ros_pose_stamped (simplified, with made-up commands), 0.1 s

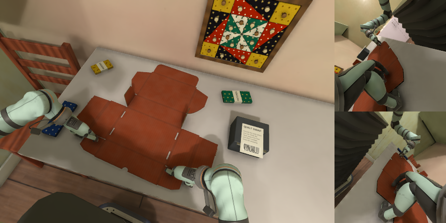R 356 -177 1, 1 10 -99, 9 99 10, 28, tips 13 11 91, 13 67 91, 5 37 62. L 355 179 1, 1 -10 -99, -9 99 -10, 29, tips 13 -11 91, 13 -68 91, 5 -37 62. Base. Camera 189 -165 659, 52 16 -84, 39 -92 6
right_pose: {position: {x: 0.3563, y: -0.1765, z: 0.0006}, orientation: {x: 0.044, y: 0.998, z: 0.051, w: 0.005}}
right_gripper: {position: 0.0285}
right_thumb: {thumb_x: 0.0130, thumb_y: 0.0110, thumb_z: 0.0907}
right_index: {index_x: 0.0130, index_y: 0.0674, index_z: 0.0913}
right_middle: {middle_x: 0.0050, middle_y: 0.0368, middle_z: 0.0622}
left_pose: {position: {x: 0.3554, y: 0.1792, z: 0.0009}, orientation: {x: -0.044, y: 0.998, z: -0.052, w: 0.003}}
left_gripper: {position: 0.0286}
left_thumb: {thumb_x: 0.0132, thumb_y: -0.0109, thumb_z: 0.0907}
left_index: {index_x: 0.0130, index_y: -0.0676, index_z: 0.0914}
left_middle: {middle_x: 0.0053, middle_y: -0.0366, middle_z: 0.0623}
base: {forward: 0.0000, left: 0.0000, turn_left: 0.000}

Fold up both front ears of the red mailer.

right_pose: {position: {x: 0.3552, y: -0.1696, z: -0.0007}, orientation: {x: 0.043, y: 0.998, z: 0.052, w: 0.003}}
right_thumb: {thumb_x: 0.0130, thumb_y: 0.0111, thumb_z: 0.0907}
right_index: {index_x: 0.0136, index_y: 0.0675, index_z: 0.0916}
right_middle: {middle_x: 0.0050, middle_y: 0.0367, middle_z: 0.0614}
left_pose: {position: {x: 0.3558, y: 0.1726, z: 0.0006}, orientation: {x: -0.044, y: 0.998, z: -0.052, w: 0.004}}
left_thumb: {thumb_x: 0.0126, thumb_y: -0.0102, thumb_z: 0.0898}
left_index: {index_x: 0.0126, index_y: -0.0674, index_z: 0.0914}
left_middle: {middle_x: 0.0053, middle_y: -0.0366, middle_z: 0.0624}
base: {forward: 0.0001, left: 0.0000, turn_left: 0.000}
